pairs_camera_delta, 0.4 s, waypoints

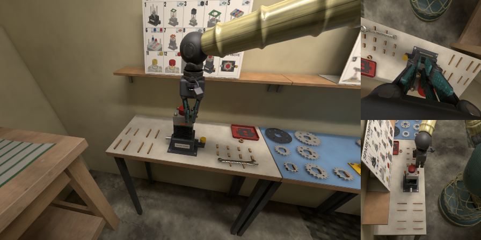R 40 -17 528, -1 82 57, -99 -9 11, 12. Camera 509, 0 -82 -57

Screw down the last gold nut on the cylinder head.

position x=-2 y=-1 z=+2 rotation rx=+0.5 ry=+4.9 rz=+3.4 grip=-12
